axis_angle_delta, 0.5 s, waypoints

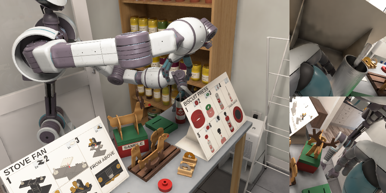R 616 -219 328, -5 4 -100, -99 14 6, 72, tips 22 12 153, 34 103 154, 9 105 154. L 660 -113 67, -59 -60 -53, -71 71 -1, 40, tips 21 -17 153, 21 -102 155, 9 -54 83. Base. Camera 333 -1319 840, 9 88 -47, 99 -15 -8

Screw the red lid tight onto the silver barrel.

right position: -6.7 -15.3 0.0; rotation: -0.09 -0.07 0.99 6.5; gripper: 6.6; thumb: 0.0 0.3 0.0; index: 0.0 -0.1 0.0; middle: 0.0 -0.4 0.0
left position: -0.4 0.1 -0.1; rotation: 0.02 0.01 1.00 31.5; gripper: 4.3; thumb: 0.0 0.3 0.0; index: 0.0 0.1 0.0; middle: 0.0 0.0 0.9
base: 0.0 0.0 0.0
